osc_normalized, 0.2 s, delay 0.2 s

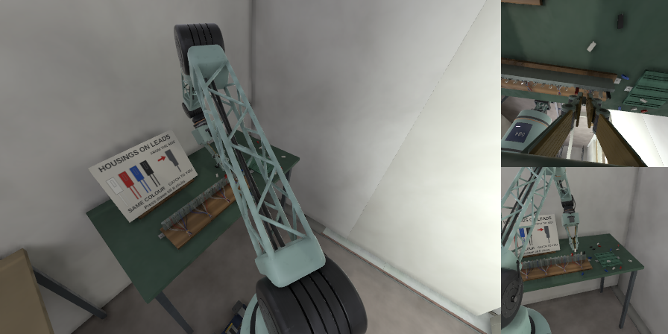R 680 -402 126, -57 0 -82, 0 -100 0, 10. Camera 35 145 820, 49 -58 -65, -76 -64 0

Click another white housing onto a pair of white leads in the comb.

[-0.003, 0.005, -0.031, -0.010, 0.002, 0.014, 1.00]
